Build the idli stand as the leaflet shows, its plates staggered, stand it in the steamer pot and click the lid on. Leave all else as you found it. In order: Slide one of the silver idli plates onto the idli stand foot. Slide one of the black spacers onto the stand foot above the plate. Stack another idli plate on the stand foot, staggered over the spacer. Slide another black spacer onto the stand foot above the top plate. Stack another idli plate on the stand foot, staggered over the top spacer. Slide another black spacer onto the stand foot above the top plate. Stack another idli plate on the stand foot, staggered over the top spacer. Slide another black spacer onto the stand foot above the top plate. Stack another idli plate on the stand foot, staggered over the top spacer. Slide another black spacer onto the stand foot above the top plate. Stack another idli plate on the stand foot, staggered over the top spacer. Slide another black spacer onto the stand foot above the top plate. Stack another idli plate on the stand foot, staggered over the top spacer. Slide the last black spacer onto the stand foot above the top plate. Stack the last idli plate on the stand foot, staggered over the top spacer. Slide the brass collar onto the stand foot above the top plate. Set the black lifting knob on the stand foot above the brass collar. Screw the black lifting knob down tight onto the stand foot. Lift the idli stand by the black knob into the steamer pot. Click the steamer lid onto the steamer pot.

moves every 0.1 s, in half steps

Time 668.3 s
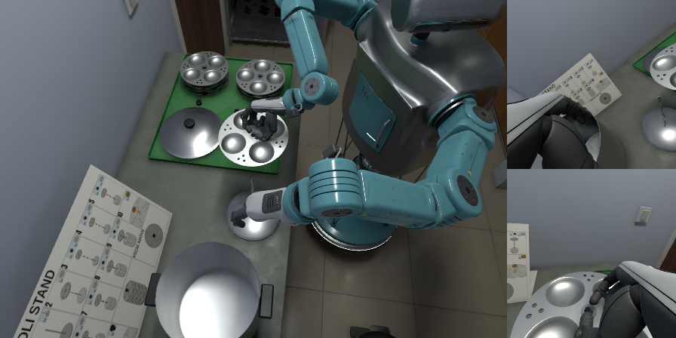C559 R497687382464584459425500566008t518531607i518561608m506545563e525632454 L507658313512599508599489490096t515512623i521394624m504394625e585645317

R491496407498470501500e484568461
R492498411498470501500e493564460
R492498417498470501500e499558460
R492498428498474501500e504546466
R495498444499480503500e509534473
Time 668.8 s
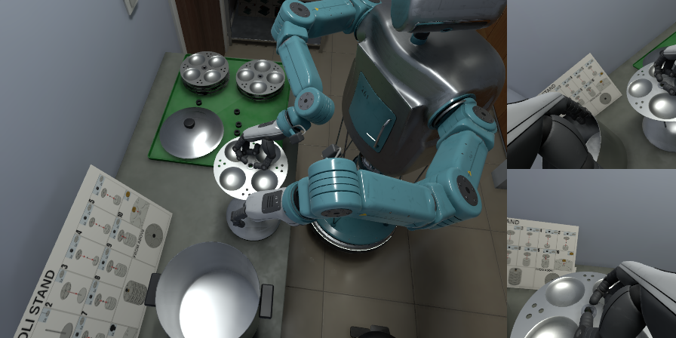C559 R495687359476584451410501544008t518531607i518561608m506545563e524648444 L507658313512599508599489490096t515512623i521394624m504394625e585645317

R498500468499488503500e505522481
hold
R499498498
hold
hold
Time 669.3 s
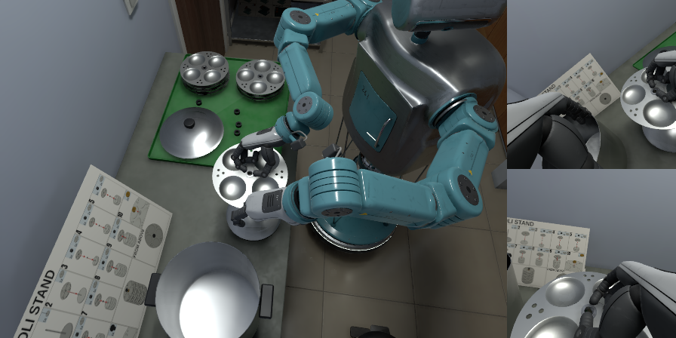C559 R495687355478584450408500540008t518531607i518561608m506545563e525651441 L507658313512599508599489490096t515512623i521394624m504394625e585645317

R502504499
R504510500
R503518501
R501524502
R500526500
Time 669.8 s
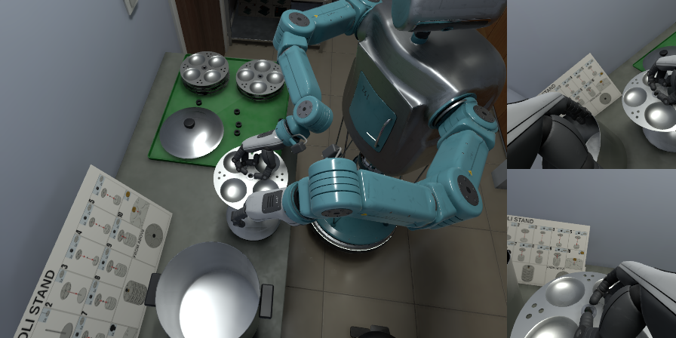C559 R496690355478584450408500540008t518531607i518561608m506545563e525652441 L507658313512599508599489490096t515512623i521394624m504394625e585645317

R500526500
hold
R499506503
R498502501
hold
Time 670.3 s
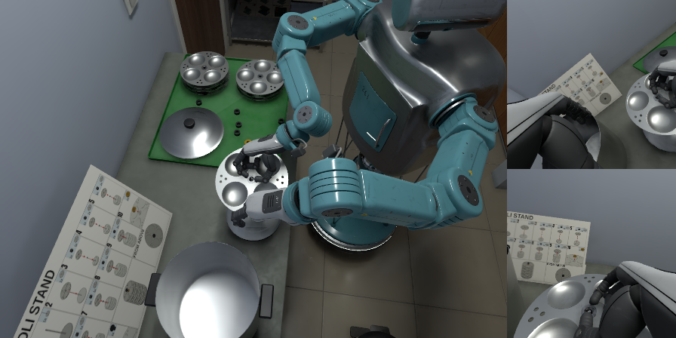C559 R496694355478583450408500540008t518530607i518561608m506545563e524654441 L507658313512599508599489490096t515512623i521394624m504394625e585645317

R498504501
R498520501e495522498
R497540499e492538501
R497562499e492548497
R497576499e493556499
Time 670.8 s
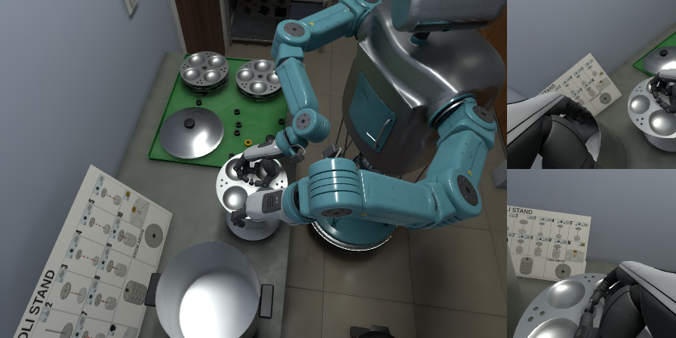C559 R496702355478584450408500540008t518530607i518561608m506545563e523661441 L507658313512599508599489490096t515512623i521394624m504394625e585645317

R497592499e497568497
R499600498e501570497
R500602500e505576496
R500602500e507574497
R500596500
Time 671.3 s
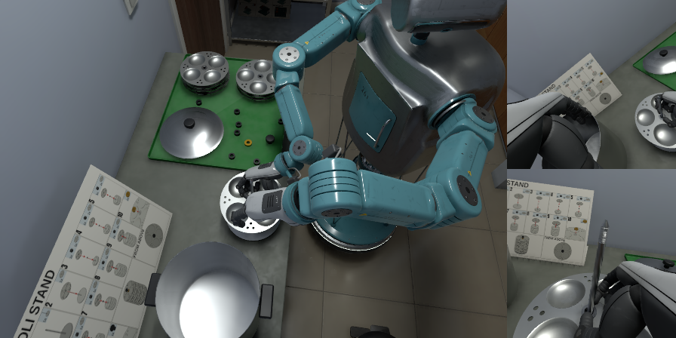C559 R496728355478584450408500540008t518530607i518561608m506545563e523680440 L507658313512599508599489490096t515512623i521394624m504394625e584645317

R500586500e516556496
R500570500e518554497
R500552500t499505496i501494497e514540498
R502528499t499503497i501496498
Rt499502498m500499501
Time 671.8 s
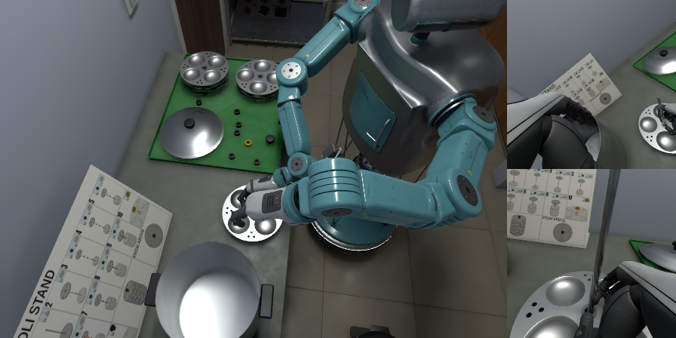C559 R496744355478584450408500540008t518531607i518562608m506545563e527691440 L507658313512599508599489490096t515512623i521394624m504394625e585645317

Rm500499502
hold
Ri500497499
Rt500501500i500499500m500500499
Rt500499500i500501500
Rt500498500
Rt500497500i500503500
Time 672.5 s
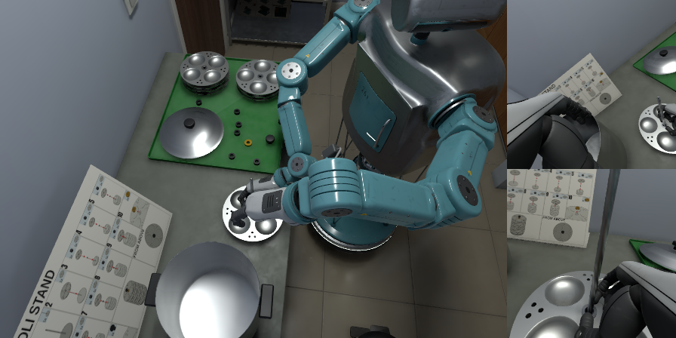C559 R496744355478584450408500540009t518529607i518562608m506544563e527691440 L507658313512599508599489490096t515512623i521394624m504394625e585645317

Rt499493501i499507500m500499504
Rt499494500i499508500m500499507
Rm500499507
Ri500502499m500500506
Rt500500499
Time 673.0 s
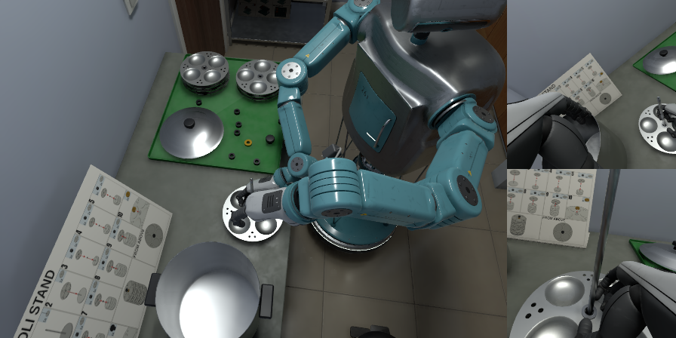C559 R496744355478584450408500540019t517523607i517570608m506543572e527691440 L507658313512599508599489490096t515512623i521394624m504394625e585645317

Rm500501503
R500498500
R501496502m500500501
R508488520
R517478543
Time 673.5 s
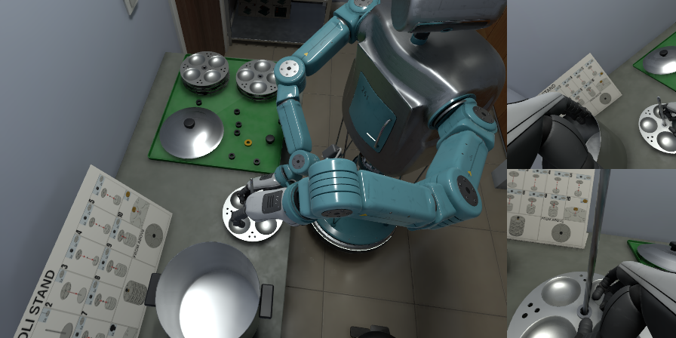C559 R497742358478584450408500540019t517523606i517570607m506544574e525690441 L507658313512599508599489490096t515512623i521394624m504394625e585645317

R522458556499504498500
R526444559499510498500
R525440568502512499500
R524448576502514499500e467458541
R519472589500514500500e467444546
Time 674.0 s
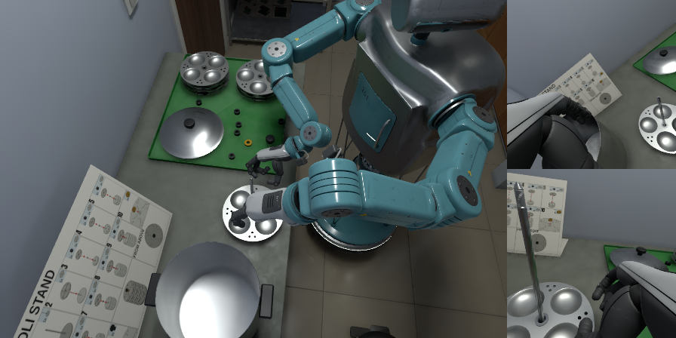C559 R503729376474583451412500548019t517523606i517570607m506543574e516683453 L507658313512599508599489490096t515512623i521394624m504394625e585645317

R514494600502514499500e471444551
R509508604502514499500e474452554
R509516602502514499500e479466554
R509526598502514499500e482486552
R510534589502514499500e487484542
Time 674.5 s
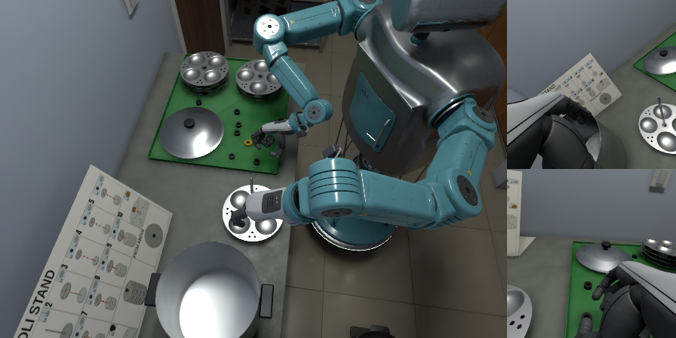C559 R506733402468583455418500558019t517523606i517570607m506543574e509673467 L507658313512599508599489490096t515512623i521394624m504394625e585645317

R508540572502512499500e494478522
R505536554502508499500e496484512
R503522529
R500508511
R498500501500502500500
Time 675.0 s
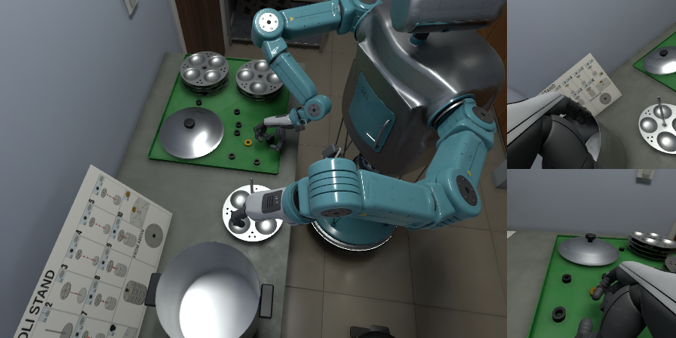C559 R506739412466584457421500562019t517523606i517570607m506543574e508671471 L507658313512599508599489490096t515512623i521394624m504394625e584645317

R500500500
hold
R497502497
R482514477
R468528457
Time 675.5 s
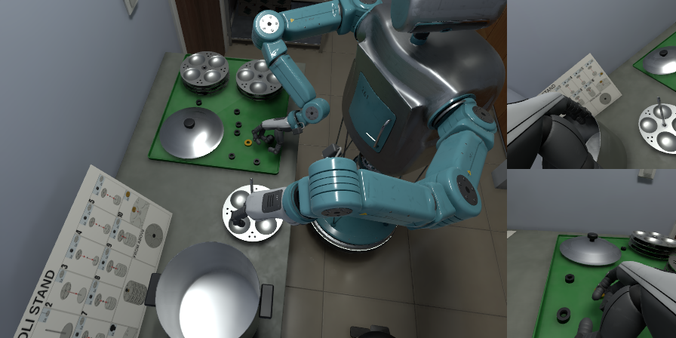C559 R504741409466584457422500562019t517523606i517570607m506543574e508671470 L507658313512599508599489490096t515512623i521394624m504394625e584645317

R464536454502500499500
R469536461
R482534477
R494530491
R500518500
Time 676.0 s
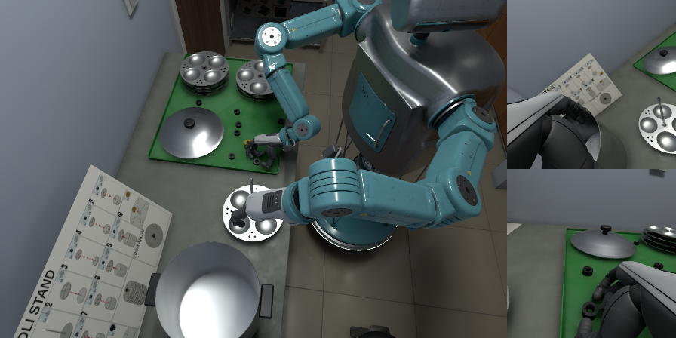C559 R499750402466584458422500562019t517523606i517570607m506543574e510677464 L507658313512599508599489490096t515512623i521394624m504394625e584645317

hold
hold
R500500500t500502500i500498500
Rt500505500i500495500
hold
Ri500495500
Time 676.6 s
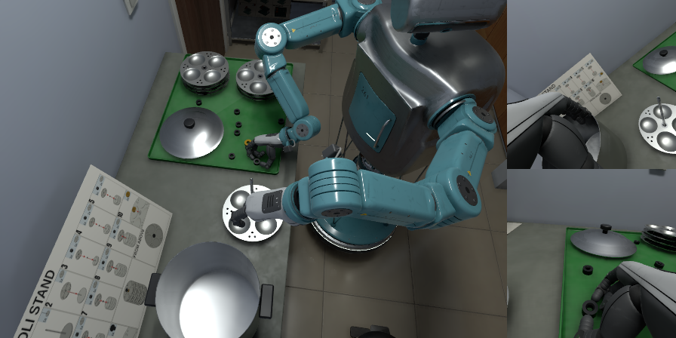C559 R499750402466584458422500562012t517527606i517566607m506543574e510677464 L507658313512599508599489490096t515512623i521394624m504394625e584645317

Ri500495500
Rt501502500i501495500
Rt501502500i501495500
Rt500499500i500499500
Rt500501499i500498499m500500499
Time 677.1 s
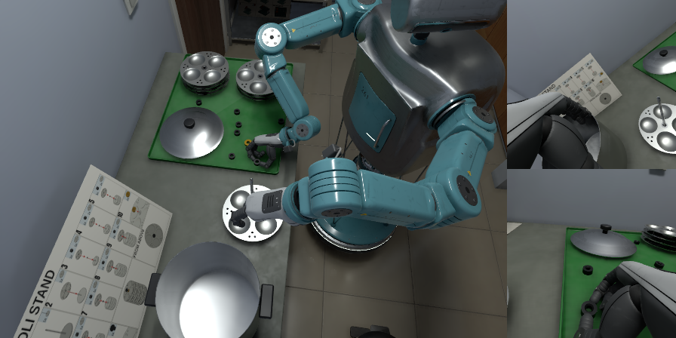C559 R499750402466584458422500562009t518528606i518561608m506543574e510677464 L507658313512599508599489490096t515512623i521394624m504394625e584645317

Rt500504498i501496497m500500497
Rt500506498i501495497
Rm500500497
R500494500t500506498i501493497m500500497
R499470498m500500497
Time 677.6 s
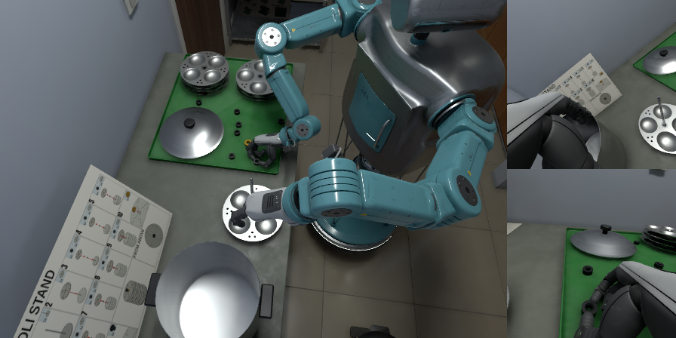C559 R499749402466584458422500562007t518530606i518562608m506543569e510677464 L507658313512599508599489490096t515512623i521394624m504394625e584645317

R499444496500498500500m500500497
R499422481500492500500
R497412465500486500500m500500497
R496406452500482500500
R494404447500480500500m500500497
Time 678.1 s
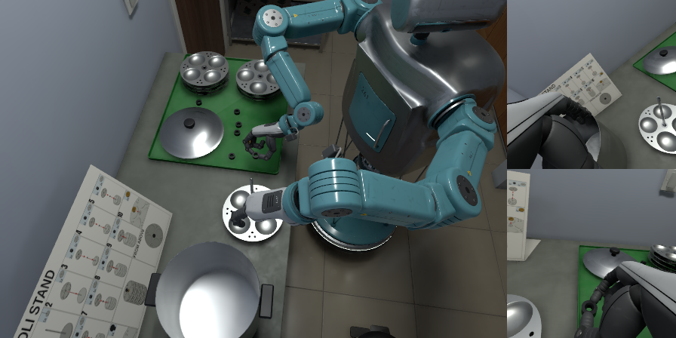C559 R498727394471584454415500553007t518531607i518562608m506543565e510664465 L507658313512599508599489490096t515512623i521394624m504394625e584645317

R495402444500478500500
R495402444500478500500
R495402446498478501500m500501499
R494404447498478501500
R492406443500478500500
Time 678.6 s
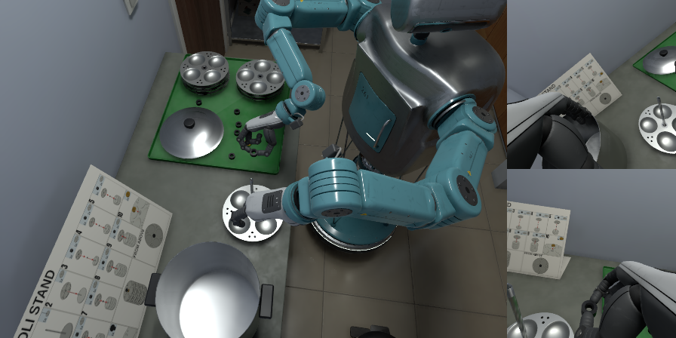C559 R497701379481584449406500535008t518531607i518562608m506544563e513651464 L507658313512599508599489490096t515512623i521394624m504394625e584645317

R494412436500478500500
R494440421500478500500
R491470409498478501500
R493494412498480501500
R493504429498484501500e515532451
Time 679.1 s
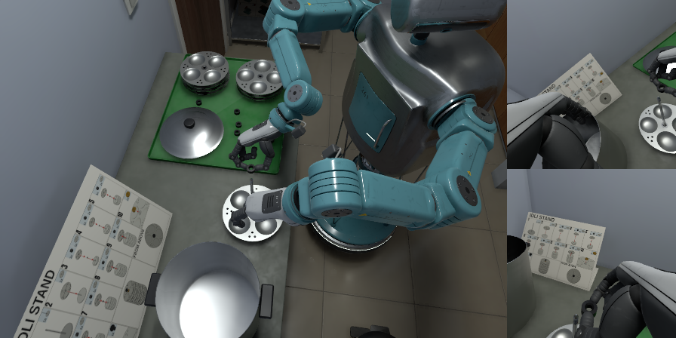C559 R496690357491584447401500517008t518531607i518562608m506544563e518648453 L507658313512599508599489490096t515512623i521394624m504394625e584645317

R497506460e506530472
hold
hold
R498500501
hold
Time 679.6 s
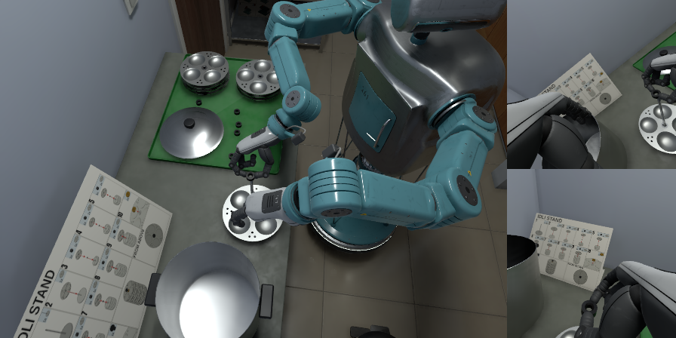C559 R496690354492584446401500515008t518531607i518562608m506544563e519651449 L507658313512599508599489490096t515512623i521394624m504394625e585645317

R499506503
R500510506
R500518504
R501524502e494522500
R502530499e492536497
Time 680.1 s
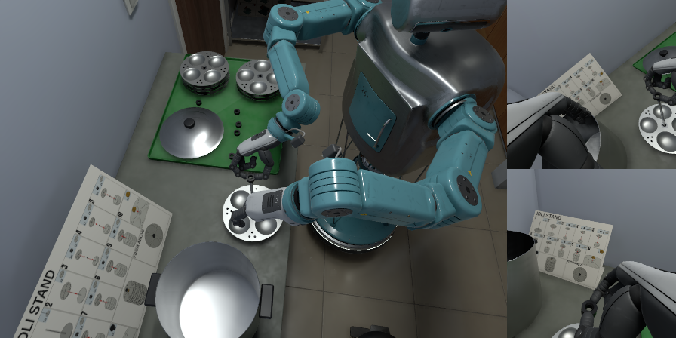C559 R496695355492584446401500515008t518531607i518562608m506544563e518654450 L507658313512599508599489490096t515512623i521394624m504394625e585645317

R500536500e493534499
R498550501e495532498
R498564501e494546500
R498584501e494566500
R498598501e497572497
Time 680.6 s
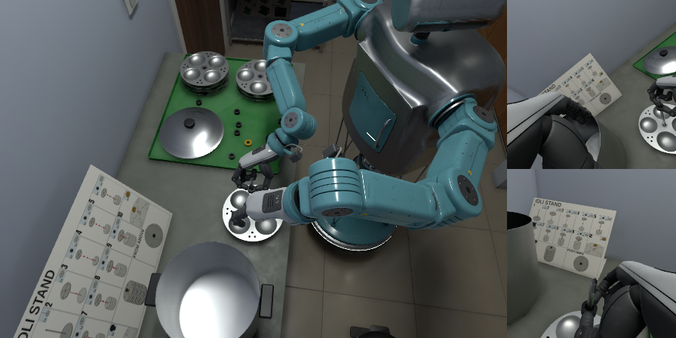C559 R496712355492584446401500515008t518531607i518562608m506544563e517666450 L507658313512599508599489490096t515512623i521394624m504394625e585645317

R500606500e502582499
R500606500e507578497
R500602500e512568497
R500592500e514570498
R500574500e514560498
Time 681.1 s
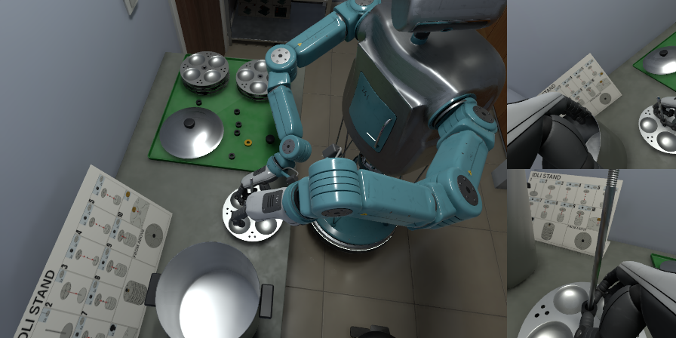C559 R496738355492584446401500515008t518531607i518562608m506544563e519686449 L507658313512599508599489490096t515512623i521394624m504394625e585645317

R500556500
R500530500
hold
hold
hold
Rt500503499i501496499
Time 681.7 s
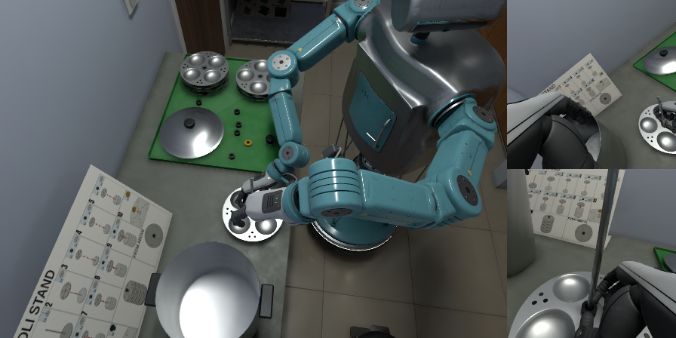C559 R496744355492584446401500515008t518531607i518562608m506544563e520691449 L507658313512599508599489490096t515512623i521394624m504394625e585645317

Rt500499500i500499500
R498498501i500501500
Rt500498500i500502499
Rt500498500i500503499
R500500500t500497501i500503500
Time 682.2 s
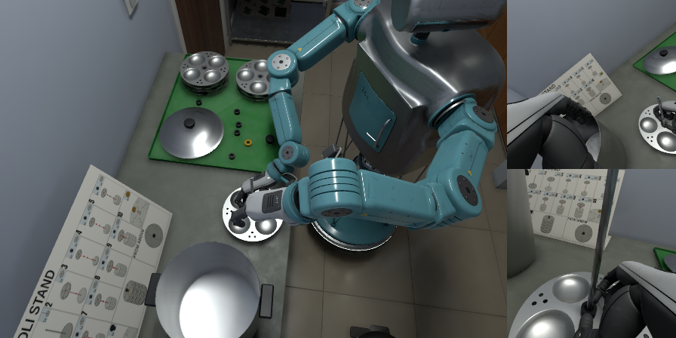C559 R496743355492584446401500515011t518528607i518564608m506544563e520691449 L507658313512599508599489490096t515512623i521394624m504394625e585645317

Rt499495500i499505500m500499504
Rt499497499m500500506
Rt499499499m500500506
Rm500500506
Rt500501500m500499505
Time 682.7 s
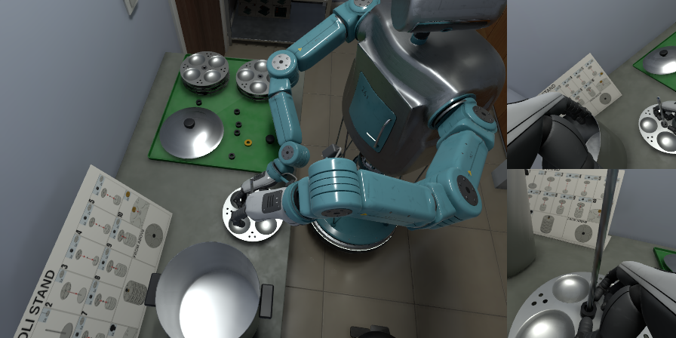C559 R496743355492584446401500515017t517525607i517569608m506544570e520691449 L507658313512599508599489490096t515512623i521394624m504394625e585645317

R500498500m500500504
R503492514m500500502
R507482538
R508466557500510500500
R510448563500524500500
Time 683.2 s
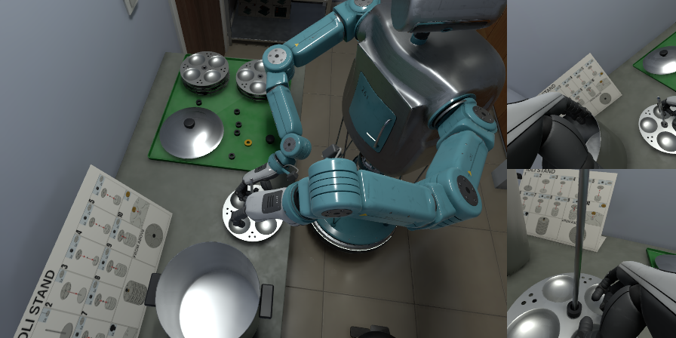C559 R497739362491584446402500517016t517525607i517569608m506543574e516689455 L507658313512599508599489490096t515512623i521394624m504394625e585645317

R513440564502534499500
R513444566502538499500e487466512
R514456572500540500500e487454510
R514472578500540500500e487442510
R515484585502540499500e489438509
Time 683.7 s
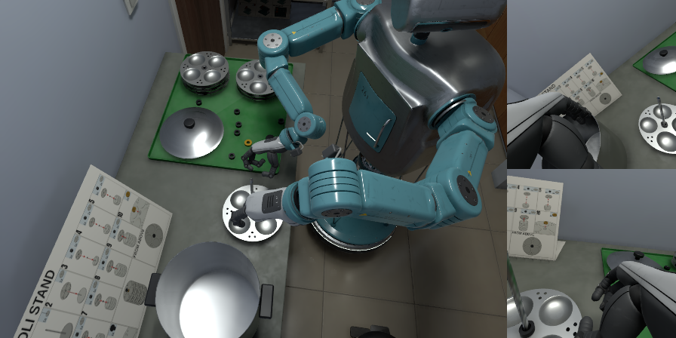C559 R500727381474583452412500548016t517525607i517569608m506543574e512679459 L507658313512599508599489490096t515512623i521394624m504394625e585645317

R514490589502542499500e492438512
R515494591502542499500e496440510
R514494589502540499500e497440510
R514494589502540499500e499444509
R512494590502542499500e505440507
